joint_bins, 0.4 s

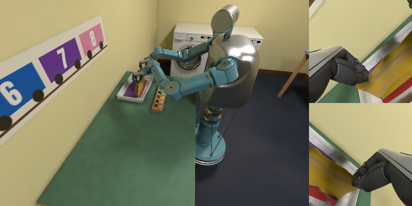R joints 57 16 -43 84 13 -75 41, 657 -132 134, 17 -1 -99, 99 -2 17, 0, tips 15 35 125, 21 49 125, 4 51 125. L joints 69 15 -64 81 20 -74 58, 646 62 135, 17 0 -99, -99 1 -17, 0, tips 15 -39 125, 23 -50 126, 5 -49 126. Torso joints 288. Base. Camera 285 1032 818, 17 -73 -66, -97 -23 1

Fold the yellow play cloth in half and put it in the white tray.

126 128 127 128 126 130 129 0 128 128 128 128 128 128 128 128 128 126 128 127 127 126 130 129 0 128 128 128 128 128 128 128 128 128 128 128 128 128
